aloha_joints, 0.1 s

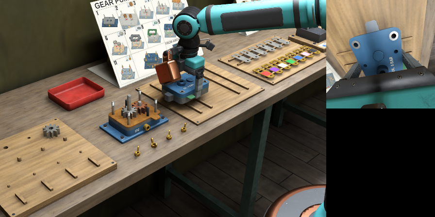R joints 35 -2 107 0 75 -64, 528 -321 50, 0 0 -100, -49 87 0, 98. Camera 937 951 795, -22 -82 -53, -97 24 3
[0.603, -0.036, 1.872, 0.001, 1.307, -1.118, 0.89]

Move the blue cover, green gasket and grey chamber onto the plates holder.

[0.604, -0.032, 1.897, 0.000, 1.278, -1.120, 0.80]
